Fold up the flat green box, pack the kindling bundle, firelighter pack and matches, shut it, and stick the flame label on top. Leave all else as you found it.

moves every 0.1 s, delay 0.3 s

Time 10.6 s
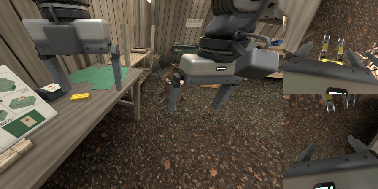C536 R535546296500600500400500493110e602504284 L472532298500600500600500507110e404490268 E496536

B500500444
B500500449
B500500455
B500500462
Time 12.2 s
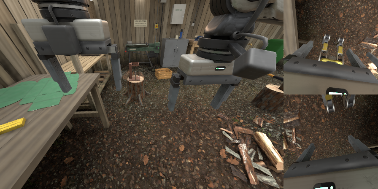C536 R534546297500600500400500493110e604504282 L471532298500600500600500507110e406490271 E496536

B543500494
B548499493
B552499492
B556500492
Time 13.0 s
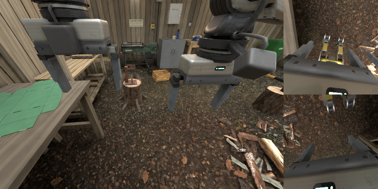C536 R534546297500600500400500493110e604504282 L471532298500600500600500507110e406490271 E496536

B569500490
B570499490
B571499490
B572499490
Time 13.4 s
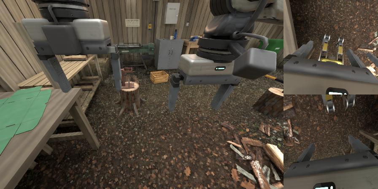C536 R534546297500600500400500493110e604504278 L471532298500600500600500507110e406490267 E496536

B572499490
B571500490
B570500490
B568499490
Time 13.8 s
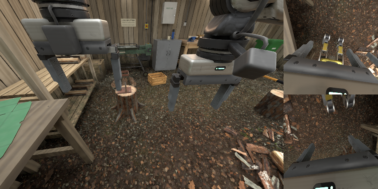C536 R534546297500600500400500493110e604504282 L471532298500600500600500507110e406490271 E496536

B566499490
B563499491
B560500492
B556500492
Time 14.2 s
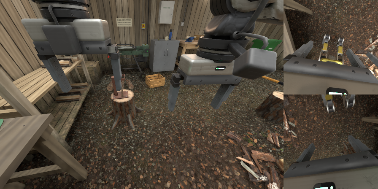C536 R534546297500600500400500493110e604504282 L471532298500600500600500507110e405490271 E496536

B552500492
B548499493
B544499494
B539500494
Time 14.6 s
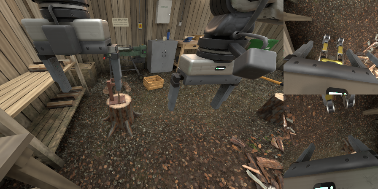C536 R534546297500600500400500493110e604504281 L471532298500600500600500507110e406490271 E496536

B534500495
B529500496
B523500497
B517500498
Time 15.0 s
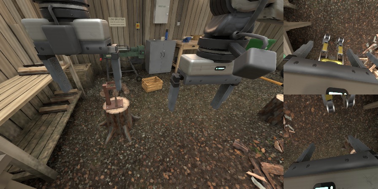C536 R534546297500600500400500493110e604504281 L471532298500600500600500507110e406490271 E496536

B511500498
hold
B501500502
B501500507
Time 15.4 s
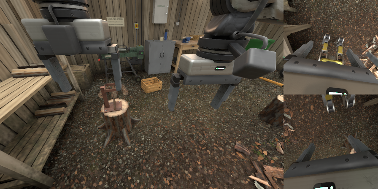C536 R534546297500600500400500493110e604504281 L471532298500600500600500507110e406490271 E496536

B502500513
B503500519
B504500525
L499500500 B505500531
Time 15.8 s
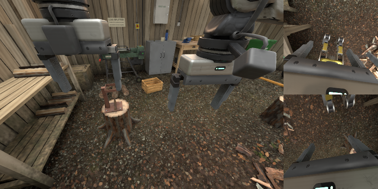C536 R534546297500600500400500493110e604504282 L471532298500600500600500507110e405490271 E496536

B505500537
R499500500 B506500543
B507501548
B508501552
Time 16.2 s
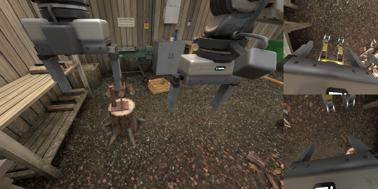C536 R534546297500600500400500493110e604504282 L471532298500600500600500507110e405490271 E496536

B508500557
B509500561
R500500500 B509501565
L499500500 B510501569
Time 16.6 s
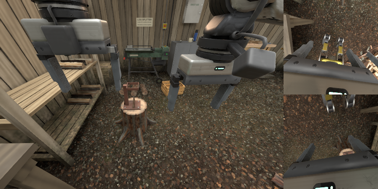C536 R534546297500600500400500493110e604504282 L471532298500600500600500507110e405490271 E496536

B510501573
B510501575
B511501577
B511500579
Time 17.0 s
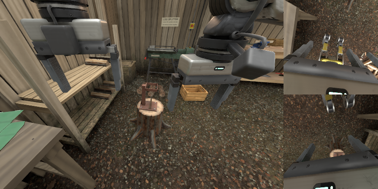C536 R534546297500600500400500493110e604504282 L471532298500600500600500507110e405490271 E496536

B512500581
B512501583
B512501583
R499500500 B511501583
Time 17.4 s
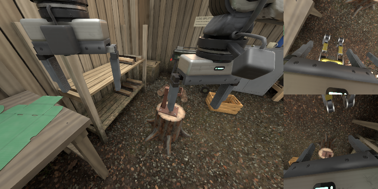C536 R534546297500600500400500493110e604504282 L471532298500600500600500507110e405490271 E496536

B511501583
B512501582
B512501581
B511501579
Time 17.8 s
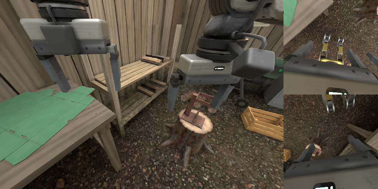C536 R534546297500600500400500493110e606504278 L471532298500600500600500507110e407490273 E496536

B511501577
B511501574
B510500572
B509500569
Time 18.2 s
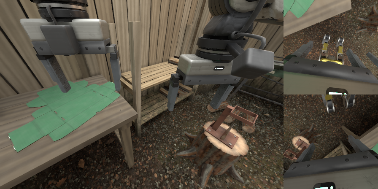C536 R534546297500600500400500493110e604504282 L471532298500600500600500507110e405490271 E496536

B509501565
B509501560
B508500556
R501500500 B507500551
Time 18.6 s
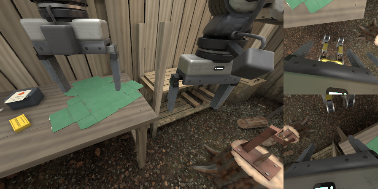C536 R534546297500600500400500493110e603504282 L471532298500600500600500507110e405490271 E496536

B507500546
B506500541
B505500536
B504501530
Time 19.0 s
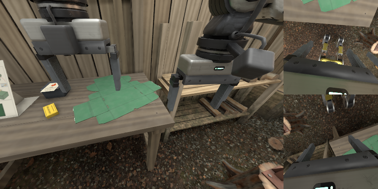C536 R534546297500600500400500493110e604504282 L471532298500600500600500507110e405490271 E496536

L501500500 B503501525
B503500519
R501500499 B502499512
L501500500 B501500505
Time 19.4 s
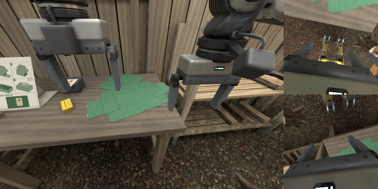C536 R534546297500600500400500493110e604504281 L471532298500600500600500507110e406490271 E496536

hold
hold
hold
hold
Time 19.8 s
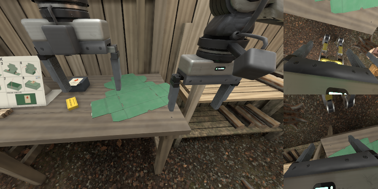C536 R534546297500600500400500493110e604504282 L471532298500600500600500507110e405490271 E496536

E504509
E514529
E523548
E525552
E517536
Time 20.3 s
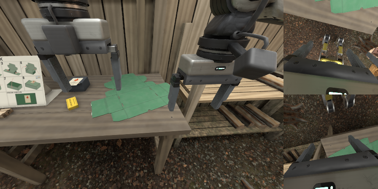C537 R535545296500600500400500494110e604503281 L472532298500600500600500506110e406490272 E497537

hold
hold
hold
hold
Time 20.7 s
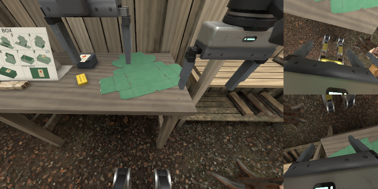C548 R541541295500600500400500503110e609499273 L478528302500600500600500497110e410486282 E502548

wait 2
R502509516499511507488 L506514521503497500500
R503519531497522514475 L511528542507494501500
R505523538497525517500 L514533551507493502500
R505521538498525517488 L513532550508492501500e521508517
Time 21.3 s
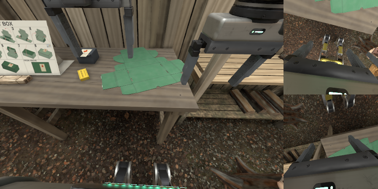C548 R541541296499600500400499506108e610501273 L479528304500600501600500497110e412486285 E503548

R504520538497525517500 L512532549509492501500e522508516
R504520538497525517488 L513532550509493501500e523512518
R505520539498525517500 L513532550508493501500e525515518
R506520539497525517488 L513532549508493501500e527516517
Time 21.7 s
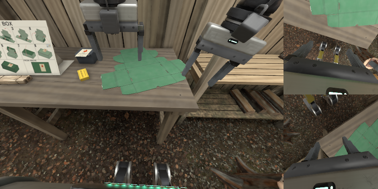C549 R543551312473596500413476543073e616512270 L485542325497599512600502508110e421490293 E503548

R505519538495524517500 L513532550509493501500e529518516
R505519538492522518488 L513532550509493501500e531520515
R505519537489519519500 L512532549508493501500e533523514
R505519537487518519487 L512531550508492501500
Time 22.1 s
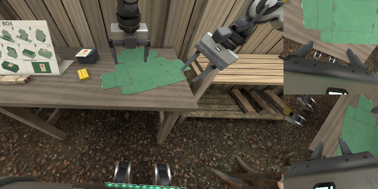C549 R545560329451586510445460573049e619520269 L490556347493597523598502519110e433498301 E503548

R505519537486517520500 L513531550509492501500
R505518537485517520488 L512530546508494501500
R505518538485517520500 L507518528505496500500
R506518538486517520488 L502505509503499500500
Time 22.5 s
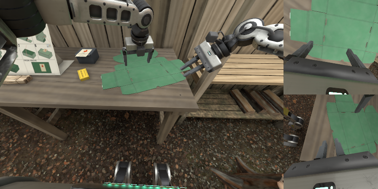C549 R548569346431571513481465592024e616528275 L495570369488594533595501531110e449510306 E503548

R507518538486517520500
R506516535487516519500
R504510522492510511500 L501501501
hold
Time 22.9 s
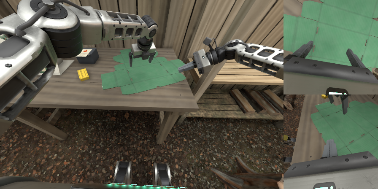C549 R551578365414548519517491598000e607540284 L498577379486591538594500535110e456516307 E503548

R500499501500501500500
hold
hold
hold
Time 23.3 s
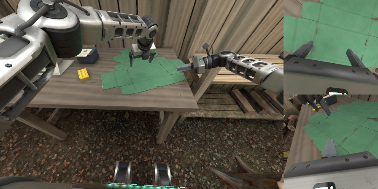C549 R551580371412541524526500597000e603544287 L498577379486591538594500535110e456516307 E503548

L503521509
L506541517500501500500
L506542517502502499500
L504530513505503497500
L503521509506503497500
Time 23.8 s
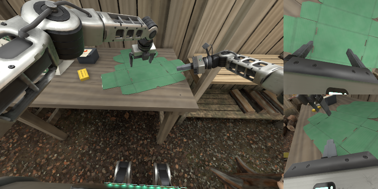C549 R551580371412541524526500596000e603544287 L499586383486591538594500534110e461524307 E503548

Re500500500 L502515506504502498500e500505500
L502508503
L501507501
L501507496497500500500
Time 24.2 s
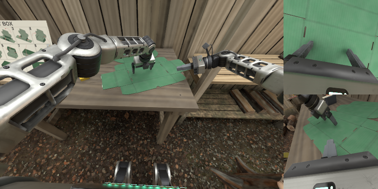C548 R551580371412541524526500596000e603544287 L501595387490589545595495531110e463530307 E503548

L501507489495501501500
L501506477495503501500
L500505467496505500500
L499504461497506499500
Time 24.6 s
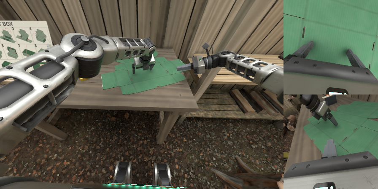C549 R551580371412541524526500596000e603544287 L500596385488590542595499530110e463530307 E503548

L498504456498508500500e469475501
L498504453499509500500e473474498
L498504451499509500500
L498504453498508500500
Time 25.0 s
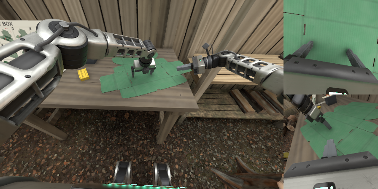C549 R551580371412541524526500596000e603544287 L500596373491591541597500522110e450520308 E503548

L498504459498507500500
L498504467498506500500
L499504475498505500500e494493498
L499504483499503500500
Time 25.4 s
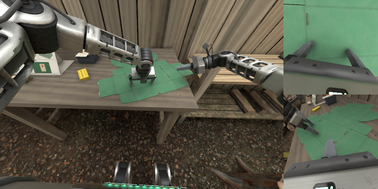C548 R551580371412541524526500596000e603544287 L500596353496591542600500510110e442512307 E503548

L500504492499501500500
hold
hold
R504503517498511498500e500494502 L487492504499498499500
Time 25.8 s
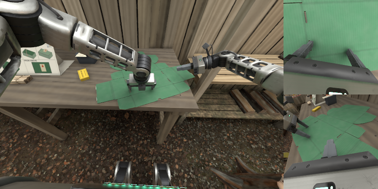C548 R551580371412541524526500596000e603544287 L499596345499591542600500503110e440510306 E503548

R507506534496523496500 L474481511499495499500
R508506538495527494500 L462483520500493498500
R510507538494527494500 L456493523500492498500e467499493
R511507538494528495500 L452497525500491498500e469500492
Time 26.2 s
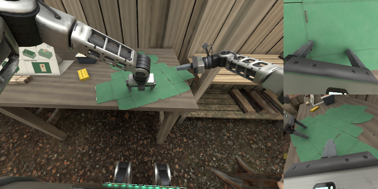C549 R553582378418544537542502591000e603542287 L494592347498591541600499507110e435507305 E503548

R511507537495528494500 L452497525501491497500e468507492
R511507536495527494500 L453498524501491497500e467514492
R511508535495527494500 L453499524500491498500
R511511531495524495500 L457499522500491498500
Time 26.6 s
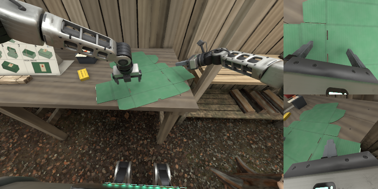C549 R557585395444555562576503565000e599536291 L473589357496591541598495520110e420508301 E503548

R510514525497519496500 L463501519501492498500
R505517514499511497500 L476508512
R502518504500505499500 L489514505500498500500
R501515500 L497514502
